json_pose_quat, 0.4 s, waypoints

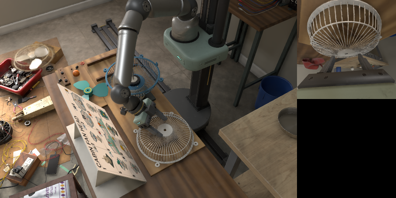R 452 483 914, -52 47 -71, -67 -74 1, 73. Base. Camera 744 1024 1797, -27 -60 -76, -89 45 -4
{"arm": {"position": [0.452, 0.483, 0.914], "rotation": [0.135, -0.862, 0.334, 0.357], "gripper": 0.073}, "base": [0.000, 0.000, 0.000]}

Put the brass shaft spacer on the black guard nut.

{"arm": {"position": [0.473, 0.464, 0.943], "gripper": 0.033}}
